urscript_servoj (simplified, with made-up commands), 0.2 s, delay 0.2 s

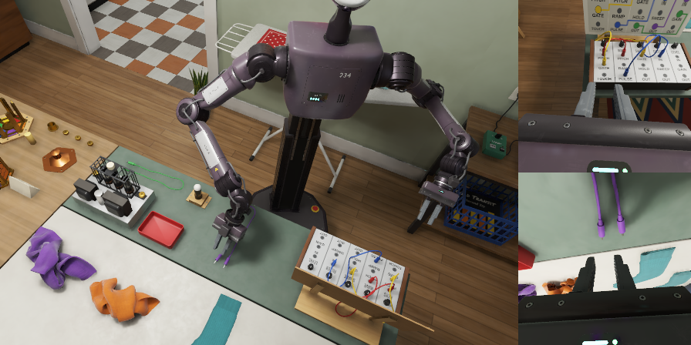R joints 11 53 -44 98 -18 -61 103, 483 -335 78, 48 -33 -81, 55 83 -1, 27. L joints -37 43 36 116 -55 -3 -136, 422 371 240, 69 -39 -62, -49 -87 0, 26. Torso joints 889. Base. Camera 1021 -272 1277, -59 5 -80, 0 100 7
right: servoj([0.1921, 0.9182, -0.7710, 1.7160, -0.3116, -1.0731, 1.7930])
right: rq_move(193)
left: servoj([-0.6405, 0.7506, 0.6273, 2.0190, -0.9608, -0.0582, -2.3753])
left: rq_move(195)
set_torso([0.889])
set_base([0.000, 0.000, 0.0000])

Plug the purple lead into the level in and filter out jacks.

right: servoj([0.2018, 0.8977, -0.8091, 1.6668, -0.2473, -1.0573, 1.7821])
